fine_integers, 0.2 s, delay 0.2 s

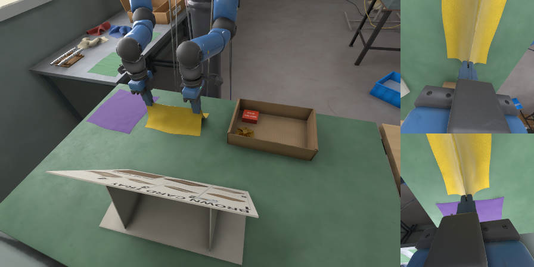R 487 37 84, 0 0 -100, 99 17 0, 3. L 448 244 83, 0 0 -100, -99 -17 0, 2. Base. Camera 893 550 578, -53 -36 -76, -47 88 -9
48711,3734,8366,20220,24030,70,253,44845,24442,8337,-24042,20222,13,247,0,0,0

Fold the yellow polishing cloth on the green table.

51600,4266,12560,20223,24034,26,344,47851,24989,12594,-24056,20229,46,264,19,27,0
